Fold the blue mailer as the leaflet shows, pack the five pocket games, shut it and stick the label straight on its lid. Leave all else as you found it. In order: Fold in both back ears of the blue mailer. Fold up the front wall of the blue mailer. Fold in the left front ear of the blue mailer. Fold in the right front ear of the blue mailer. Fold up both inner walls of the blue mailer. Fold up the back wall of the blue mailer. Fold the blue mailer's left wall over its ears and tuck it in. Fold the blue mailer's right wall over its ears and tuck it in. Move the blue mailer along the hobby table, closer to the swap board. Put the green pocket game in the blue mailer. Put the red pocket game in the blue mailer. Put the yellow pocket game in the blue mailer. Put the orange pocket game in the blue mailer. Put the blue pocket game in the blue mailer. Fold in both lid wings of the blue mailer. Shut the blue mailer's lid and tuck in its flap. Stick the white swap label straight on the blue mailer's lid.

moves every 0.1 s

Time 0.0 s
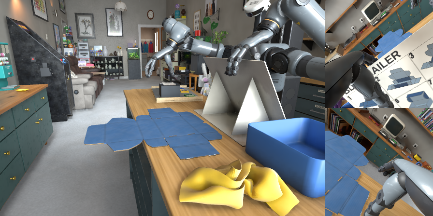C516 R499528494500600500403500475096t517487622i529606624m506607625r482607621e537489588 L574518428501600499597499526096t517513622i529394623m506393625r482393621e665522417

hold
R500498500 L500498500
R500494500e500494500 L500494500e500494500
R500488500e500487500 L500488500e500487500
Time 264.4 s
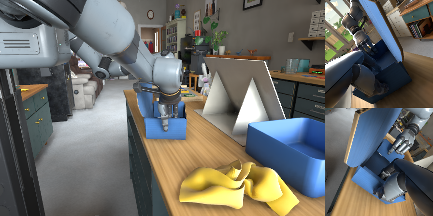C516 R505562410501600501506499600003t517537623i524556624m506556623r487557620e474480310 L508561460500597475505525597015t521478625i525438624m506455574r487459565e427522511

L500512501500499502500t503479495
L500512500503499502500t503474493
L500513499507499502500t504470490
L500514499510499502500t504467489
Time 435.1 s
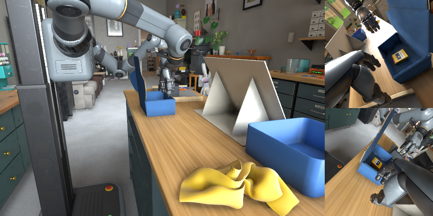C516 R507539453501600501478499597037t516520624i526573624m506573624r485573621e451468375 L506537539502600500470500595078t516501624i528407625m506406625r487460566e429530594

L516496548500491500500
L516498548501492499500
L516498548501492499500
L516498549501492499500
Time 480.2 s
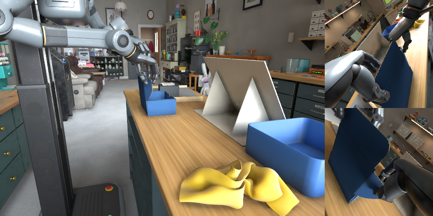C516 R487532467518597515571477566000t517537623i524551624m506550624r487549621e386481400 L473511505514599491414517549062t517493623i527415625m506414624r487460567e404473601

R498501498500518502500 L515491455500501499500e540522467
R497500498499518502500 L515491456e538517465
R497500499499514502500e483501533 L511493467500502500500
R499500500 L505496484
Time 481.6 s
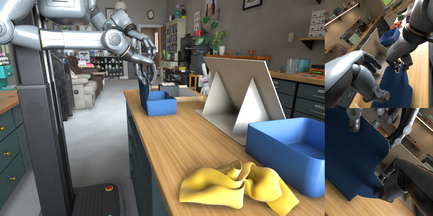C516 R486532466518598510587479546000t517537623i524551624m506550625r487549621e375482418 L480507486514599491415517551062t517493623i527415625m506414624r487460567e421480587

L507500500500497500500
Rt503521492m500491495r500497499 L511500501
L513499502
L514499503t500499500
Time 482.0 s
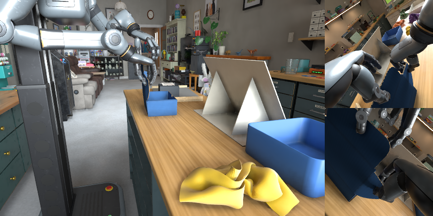C516 R486532466518598510587479546000t517537623i524551624m506549624r487548621e375482418 L485507487514599491414517549063t517494623i527415625m506414624r487460567e422480586

L514501504
L513503504
L513504504t500498500
L512506504t499498500
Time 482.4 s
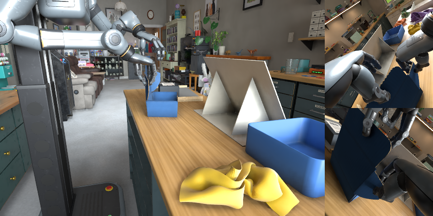C516 R486532466518598510587479545000t517537623i524552624m506549624r487547620e375482418 L490509489514599491414517549063t518493623i527414625m506414624r487460567e424479586

L511508503
L510510503
L509509503
L505506502
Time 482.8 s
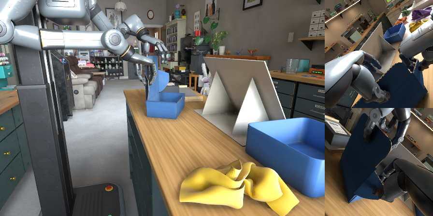C516 R486532466518598510587479545000t517537623i524552624m506549624r487547620e375482418 L494513490514599491414516549063t517493623i527415625m506414624r487460567e425479586

hold
Lt500498501
hold
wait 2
L501499523500506500500t500497500
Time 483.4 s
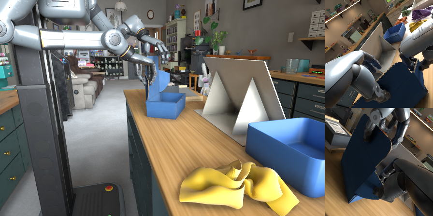C516 R486532466518598510587479545000t517537623i524552624m506549624r487547620e375482418 L494513490514599491414517549063t517493624i527415625m506414624r487460567e424479586

L502498545500513500500e487465545
L505499553499517500500t500498499e488453549
L508501550499518500500t500501499e493449541
L511503544499519500500
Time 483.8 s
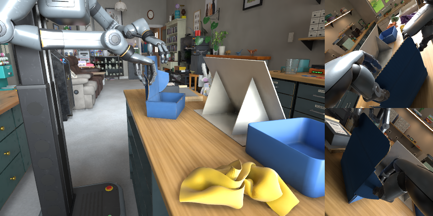C516 R486532466518598510587480546000t517537623i524552624m506549624r487547620e375482418 L496513510512599488428517567060t517490624i527414625m506414624r487460567e420461604

L513506537499519500500t500502500
L513509528499518499500
L513512520498517498500
L513514513498516498500e525471495
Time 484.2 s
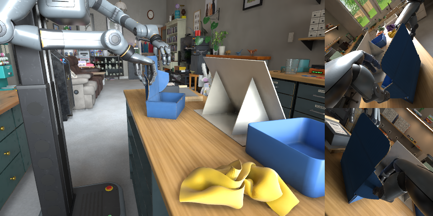C516 R486532466518598510587479546000t517537623i524552624m506549624r487547620e375482418 L501518522510598483450520584062t517492624i527414625m506414624r487460567e426441609

L512516508499515497500e519495491
L506521501499511498500e511511491
L500525499e506517492
Rt501521492i499486493m500492495 L499524499e503515494
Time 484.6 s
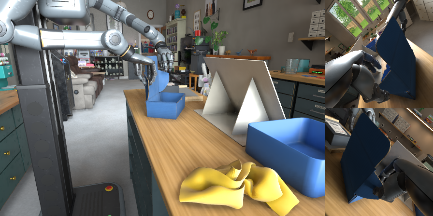C516 R486532466518598510587480545000t517537623i524552624m506549624r487547620e375482418 L504527524510597480464522591062t517492624i527414625m506414624r487460567e432443606

L500519499500500500500e502512495
L500511500e501507497
Le500502499
hold
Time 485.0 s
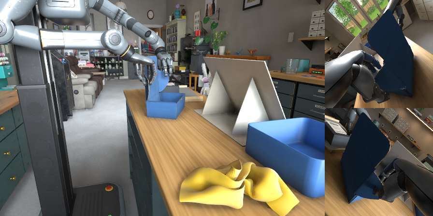C516 R486532466518598510587480546000t517536623i524551624m506549624r487547620e375482418 L504532524510597480464523590062t517492624i527414625m506414624r487460567e432446604

hold
Lt500498500i500502500m500502500
Lt500495500i500505500m500505500
Lt500495500
Lt500495500i500505500m500505500
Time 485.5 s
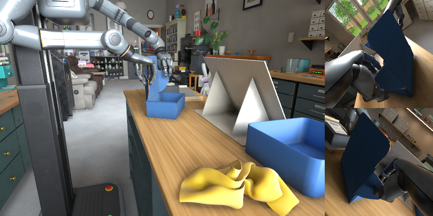C516 R486532466518598510587480545000t517536623i524551624m506549624r487547620e375482418 L504532524510597480464523591054t517489624i527418625m506418625r487460567e432446604

Lt500496500i500505500m500505500
Lt500496500i500505500m500505500
Lt500496500i500505500m500505500
Lt500496500i500505500m500505500
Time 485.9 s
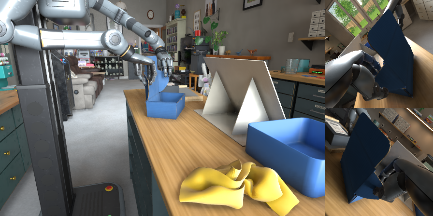C516 R486532466518598510587480545000t517536623i524551624m506549624r487547620e375482418 L504532524510597480464522591044t517484624i526424625m506424624r487460567e432446604

Lt500496500i500505500m500505500
Lt500496500i500505500m500505500
Lt500496500i500505500m500505500
Lt500496500i499505500m500505500
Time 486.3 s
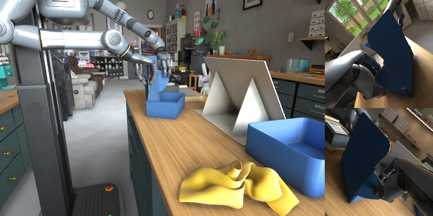C516 R486532466518598510587480545000t517536623i524551624m506549624r487547620e375482418 L504532524510597480464522591033t517479624i526430625m506430625r487460567e432446604

Lt500496500i500505500m500505500
Rt502521491i499486493r500500501 Lt500496500i499505500m500505500
Lt500495500i499505500m500505500
Lt500495500i499506500m500505500
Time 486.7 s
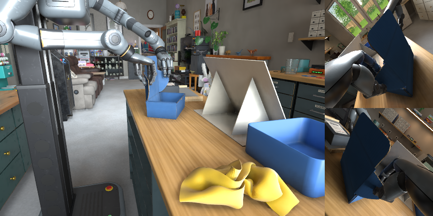C516 R486532466518598510587480545000t517537623i524551624m506549624r487548621e375482418 L504532524510597480464522591022t517475624i525436625m506436625r487460567e432446604

Rr500498499 Lt500495500i499506500m500505500
Lt500495500i499506500m500505500
Lt500495500i499506500m500505500
Lt500495500i499506500m500505500
